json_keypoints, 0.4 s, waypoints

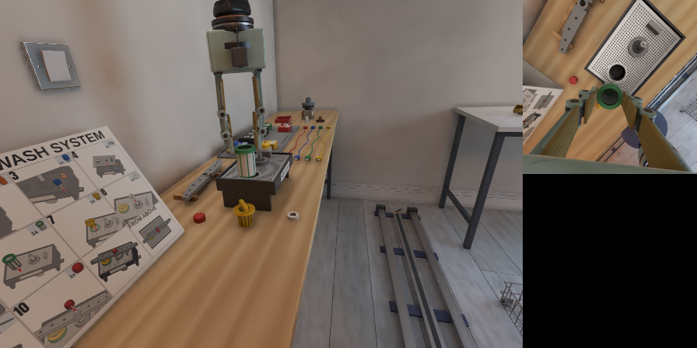R 666 -264 997, 0 2 -100, -86 -51 -1, 54. Base. Camera 426 307 1162, 31 -87 -39, -95 -30 -7
{"arm": {"points": [666.8, -265.8, 1116.6, 698.3, -244.8, 996.8, 634.3, -282.6, 996.4]}, "base": [0.0, 0.0, 0.000]}

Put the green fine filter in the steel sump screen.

{"arm": {"points": [676.7, -309.4, 1109.5, 703.9, -286.3, 989.4, 648.7, -332.5, 989.6]}, "base": [0.0, -0.1, 0.000]}
